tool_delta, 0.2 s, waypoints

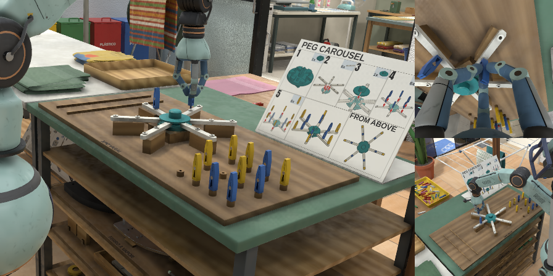R -16 349 1400, 4 100 -3, 94 -4 -34, 11, tips 0 -11 145, 12 6 147, -14 7 146. Base. Camera 1302, 3 32 95, 100 -8 0

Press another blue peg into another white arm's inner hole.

R498501502500500500489t500507496i486496493m514494493
